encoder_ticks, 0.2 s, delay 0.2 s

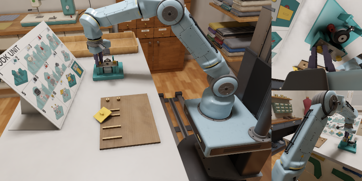R joints 10 33 -10 74 -20 87 1, 615 -153 87, 0 0 -100, -71 -70 0, 15. Torso joints 326. Camera 533 727 542, -8 -81 -59, -99 12 -3
2158,2429,1937,2887,1822,3038,2057,15,326

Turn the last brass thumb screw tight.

2081,2449,1791,2874,1900,3060,2568,10,327
